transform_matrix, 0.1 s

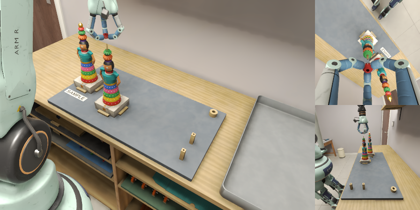R 431 153 330, 1 0 -100, -28 96 -1, 17, tips 0 -16 131, 15 8 131, -15 8 131. Base. Camera -107 -354 678, 66 35 -67, 52 -85 7
matrix: -0.961 -0.275 0.007 0.431 -0.275 0.961 -0.005 0.153 -0.006 -0.006 -1.000 0.330; gripper: 0.017; thumb: 0.000 -0.016 0.131; index: 0.015 0.008 0.131; middle: -0.015 0.008 0.131
base: 0.000 0.000 0.000

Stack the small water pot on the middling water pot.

matrix: -0.961 -0.275 0.005 0.431 -0.275 0.961 -0.001 0.155 -0.005 -0.002 -1.000 0.322; gripper: 0.002; thumb: 0.000 -0.010 0.127; index: 0.005 0.002 0.125; middle: -0.005 0.003 0.125
